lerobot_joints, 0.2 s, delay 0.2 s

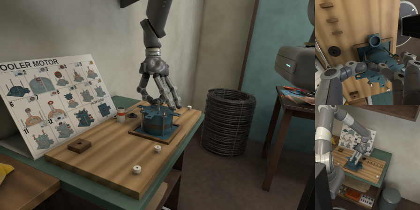R joints -25 61 -50 105 43 70 121, 546 -86 117, -11 15 -98, -94 31 16, 2, tips 0 -15 159, 30 96 176, 0 11 161, -30 106 172. Torso joints 883. Camera 305 635 379, 28 -90 -34, -95 -32 6
{"j1.pos": -24.6, "j2.pos": 60.9, "j3.pos": -50.4, "j4.pos": 104.5, "j5.pos": 43.1, "j6.pos": 69.8, "j7.pos": 121.3, "grip.pos": 1, "thumb_x.pos": 0.0, "thumb_y.pos": -14.6, "thumb_z.pos": 158.7, "index_x.pos": 30.3, "index_y.pos": 96.1, "index_z.pos": 176.0, "middle_x.pos": 0.0, "middle_y.pos": 10.9, "middle_z.pos": 161.3, "ring_x.pos": -30.3, "ring_y.pos": 106.1, "ring_z.pos": 171.6, "t1.pos": 883.5}

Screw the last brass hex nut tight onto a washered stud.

{"j1.pos": -24.5, "j2.pos": 61.1, "j3.pos": -50.4, "j4.pos": 104.4, "j5.pos": 43.0, "j6.pos": 70.0, "j7.pos": 121.5, "grip.pos": 7, "thumb_x.pos": 0.0, "thumb_y.pos": -19.2, "thumb_z.pos": 158.6, "index_x.pos": 30.3, "index_y.pos": 95.7, "index_z.pos": 176.2, "middle_x.pos": 0.0, "middle_y.pos": 15.3, "middle_z.pos": 161.6, "ring_x.pos": -30.3, "ring_y.pos": 105.7, "ring_z.pos": 172.6, "t1.pos": 883.4}
